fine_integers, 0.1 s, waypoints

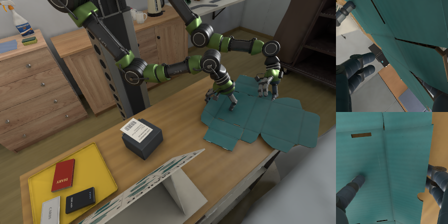R 597 72 848, -8 10 -99, -98 -21 6, 92, tips 0 -55 146, 12 55 146, -12 55 147. L 748 232 862, 29 -86 -42, 49 51 -71, 58, tips 0 39 145, 12 -36 147, -12 -36 147. Base. Camera 867 -492 1430, -52 46 -72, 71 70 -8
59709,7160,84775,-24122,19643,1902,9208,0,-5456,14553,1151,5469,14642,-1152,5456,14658,74825,23226,86228,4033,22424,-12806,5756,0,3881,14548,1151,-3585,14688,-1151,-3585,14688,0,0,0

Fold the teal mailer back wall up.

60035,7064,84022,-24592,19956,3368,9220,0,-5553,14581,1151,5431,14646,-1151,5470,14668,74324,23210,86148,5021,21456,-12039,5559,0,3679,14571,1151,-3516,14651,-1151,-3516,14651,12,62,4
